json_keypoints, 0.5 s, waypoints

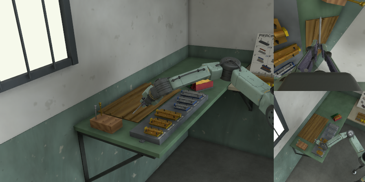R 886 17 128, 70 -40 -59, 70 21 68, 11. Base. Camera 94 1171 768, 54 -75 -38, -82 -56 -6
{"arm": {"points": [801.6, 64.8, 199.0, 874.8, 13.9, 117.2, 896.7, 20.5, 138.6]}, "base": [0.0, 0.0, 0.000]}

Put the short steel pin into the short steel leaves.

{"arm": {"points": [703.1, -51.2, 204.7, 756.6, -70.2, 98.1, 773.0, -86.4, 112.7]}, "base": [-0.3, -0.3, 0.000]}
